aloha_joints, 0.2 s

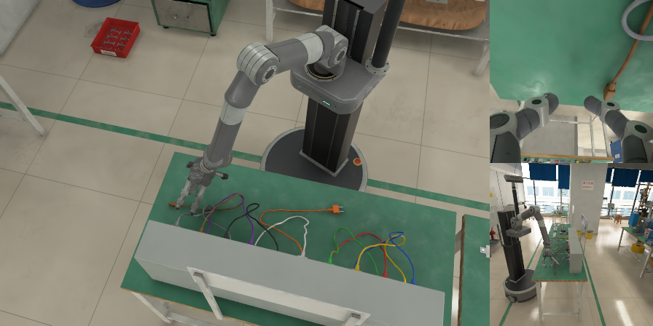R joints 6 56 -4 102 -88 23 35, 650 -202 861, 26 -42 -87, 86 51 1, 33, tips 0 -29 176, 30 129 153, 0 27 178, -30 125 157. Torso joints 878. Base. Camera 1091 554 2471, -35 -35 -87, -64 77 -5
[0.105, 0.969, -0.070, 1.788, -1.542, 0.394, 0.608, 0.22, 0.000, -0.029, 0.176, 0.030, 0.129, 0.153, 0.000, 0.027, 0.178, -0.030, 0.125, 0.157, 0.878, 0.000, 0.000, 0.000]

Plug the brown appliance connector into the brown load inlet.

[0.143, 0.945, -0.046, 1.805, -1.481, 0.403, 0.546, 0.22, 0.000, -0.029, 0.176, 0.030, 0.127, 0.155, 0.000, 0.028, 0.178, -0.030, 0.125, 0.157, 0.878, 0.000, 0.000, 0.000]
